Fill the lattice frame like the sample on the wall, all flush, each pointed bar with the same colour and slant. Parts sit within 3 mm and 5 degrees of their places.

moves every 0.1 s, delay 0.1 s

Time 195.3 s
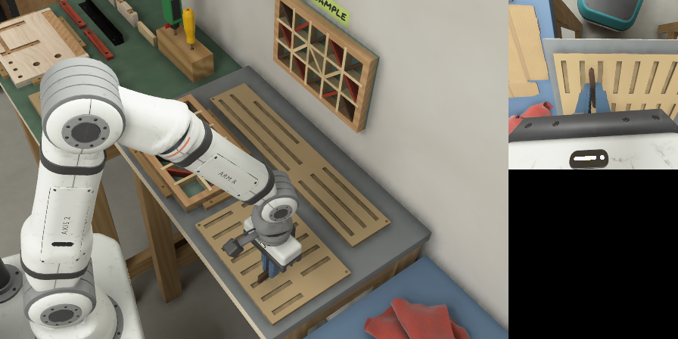C548 R510749411500600499432500573007e448625391

R470499542501487500500
R468499544501487500500
R468500544501488501500
R469500545501487501500
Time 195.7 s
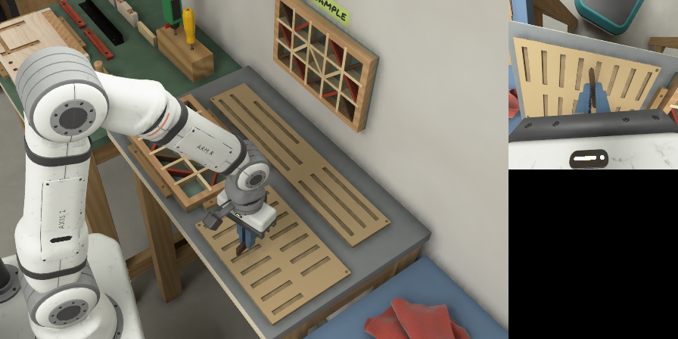C548 R499749426500600499421500561007e443624393

R468500545501487501500
R468500545500487500500
R468500545500488500500
R468501545501487500500
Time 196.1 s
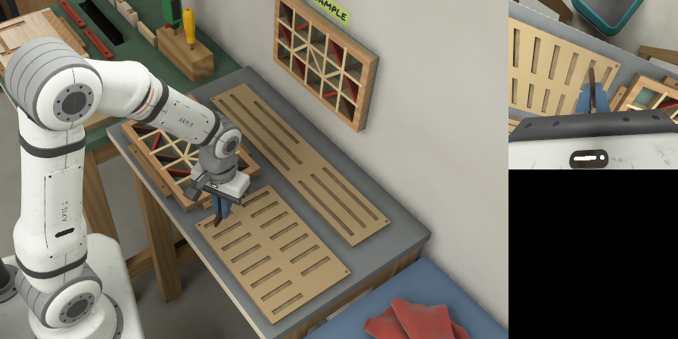C548 R485749445500600499411501545007e440624399

R469503544501487501500
R472506540501487501500
R476508535501488501500
R482509525501489500500
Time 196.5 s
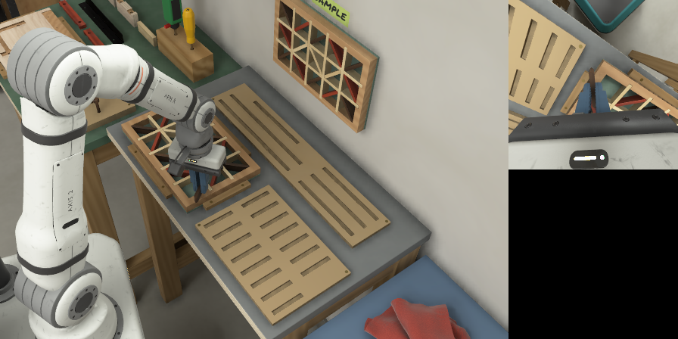C548 R473751462500600499404500528007e438626406

R489508516500491500500
R495505508500494500500
hold
hold
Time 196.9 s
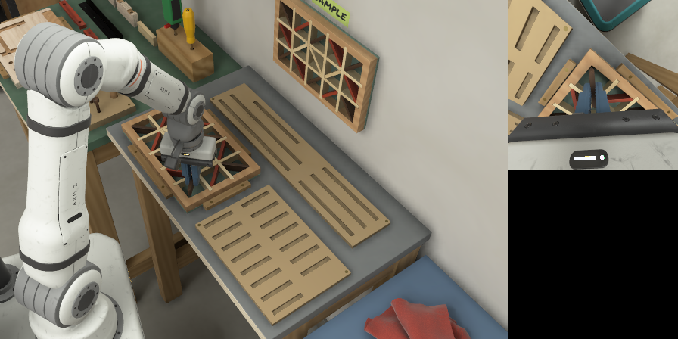C548 R469753468500600500401500517007e438627412

hold
R500505500
R500509499
R499512499
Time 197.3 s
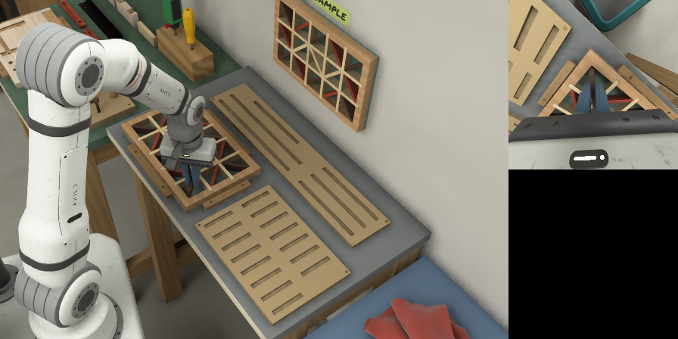C548 R468755468500600500402500517007e438627412

R500511500
R500510500
R500509500
hold
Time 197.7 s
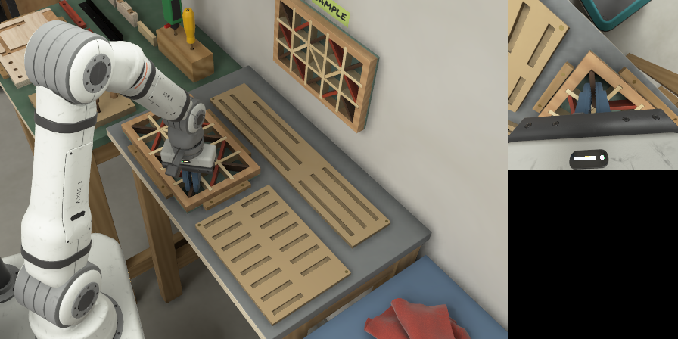C548 R468759468500600500402500517007e440629416

R500502500
hold
hold
R500501500501500500513
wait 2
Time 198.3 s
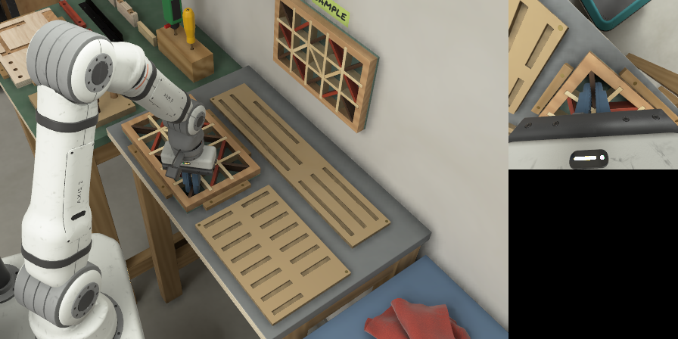C548 R468760468500600500402500517014e440629416

hold
hold
hold
R500495500
R500488500
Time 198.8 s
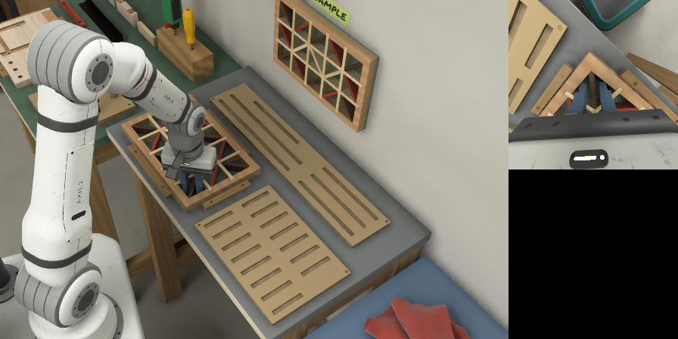C548 R468760468500600500402500517020e441629416

R500476500
R500464500
R500455501500500500540
R500450500
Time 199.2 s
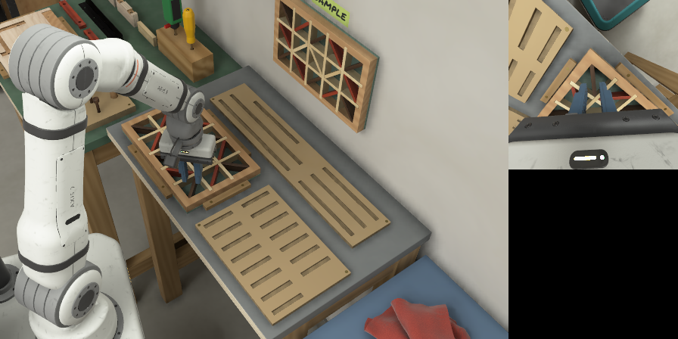C548 R468746468500600501402500517020e435625407

R501450501
R501453500
R500462500
R500473500
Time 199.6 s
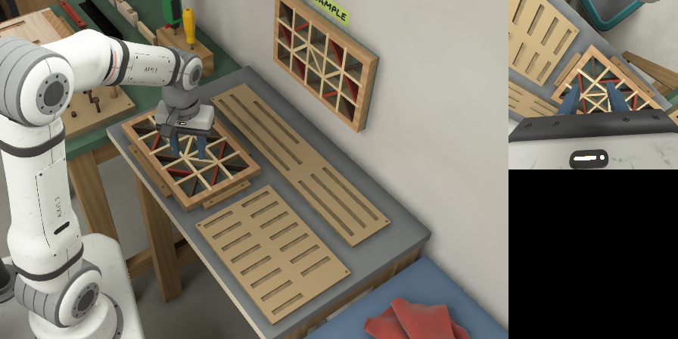C548 R468728468500600501401500517049e430623398

R500484500
hold
hold
hold
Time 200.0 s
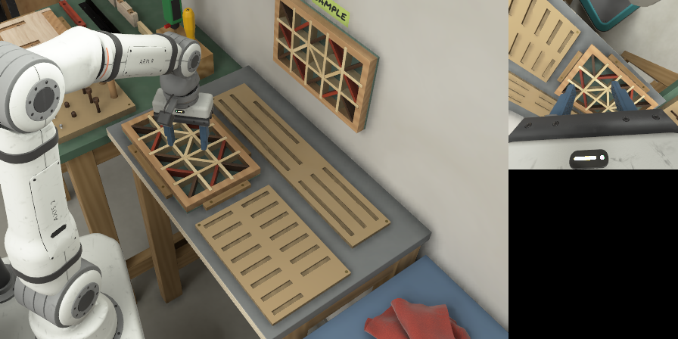C548 R468723467500600500401500517060e428622395

hold
hold
hold
hold
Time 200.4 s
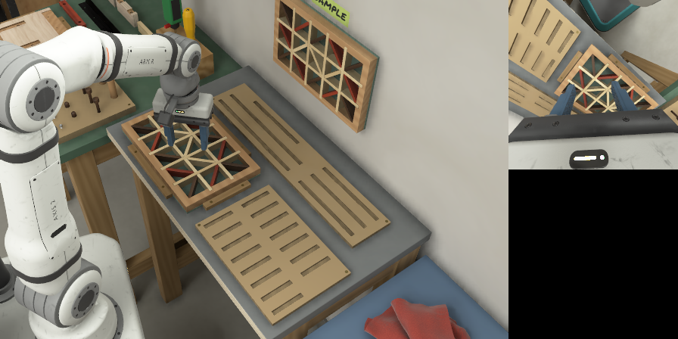C548 R468723467500600500401500517060e428622395

hold
hold
